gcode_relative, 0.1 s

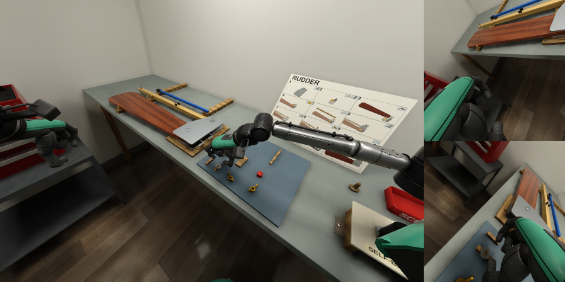R 479 -157 41, 2 1 -100, 73 68 2, 19, tips 17 23 106, 17 71 108, 6 43 74, -10 41 66, -21 39 59. L 505 266 151, 0 -1 -100, -100 1 0, 28, tips 16 -17 107, 16 -76 108, 6 -43 74, -10 -40 66, -22 -39 60. Base. Head -15 33. Camera 143 -24 440, 74 -22 -64, -26 -96 3

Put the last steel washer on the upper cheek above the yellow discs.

T1 G91 G1 X0.4 Y0.3 Z-7.0 A0.0 B0.0 C0.0 S19.0
T2 G91 G1 X0.0 Y0.0 Z0.0 A0.0 B0.0 C0.0 S27.9
